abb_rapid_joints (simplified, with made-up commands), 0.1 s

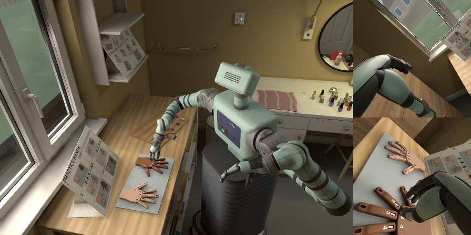R joints 12 61 -21 129 64 -73 45, 403 -245 864, 2 1 -100, 90 44 2, 20, tips 12 23 104, 18 56 106, 3 56 106. L joints -3 83 62 123 131 -90 37, 355 363 1250, 38 -18 -91, -82 38 -42, 81, tips 13 10 103, 18 -89 104, 3 -90 105. Torso joints 253. Base. Camera 783 802 1930, -37 -73 -58, -88 47 -3
T_ROB_R: MoveAbsJ [12.3,61.1,-21.0,129.4,63.6,-73.1,45.0], v10, fine, tool0;
T_ROB_R: g_MoveTo 20.3;
T_ROB_R: Set_thumb [12.3,22.8,104.4];
T_ROB_R: Set_index [18.0,55.8,105.8];
T_ROB_R: Set_middle [2.9,55.7,105.5];
T_ROB_L: MoveAbsJ [-3.4,83.0,61.6,122.9,131.1,-89.5,36.6], v10, fine, tool0;
T_ROB_L: g_MoveTo 80.6;
T_ROB_L: Set_thumb [12.8,10.4,103.3];
T_ROB_L: Set_index [17.8,-89.1,104.2];
T_ROB_L: Set_middle [3.4,-89.5,105.2];
Set_torso [252.6];
Set_base [0.0,0.0,0.0];

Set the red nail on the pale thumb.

T_ROB_R: MoveAbsJ [-0.7,68.3,-12.2,131.5,65.9,-62.8,36.5], v600, fine, tool0;
T_ROB_R: g_MoveTo 20.5;
T_ROB_R: Set_thumb [12.5,22.9,104.5];
T_ROB_R: Set_middle [2.9,55.3,105.5];
T_ROB_L: MoveAbsJ [-3.4,82.9,61.4,123.0,130.8,-89.4,36.5], v10, fine, tool0;
T_ROB_L: Set_thumb [12.7,10.3,103.3];
T_ROB_L: Set_index [17.8,-89.1,104.3];
Set_torso [253.7];
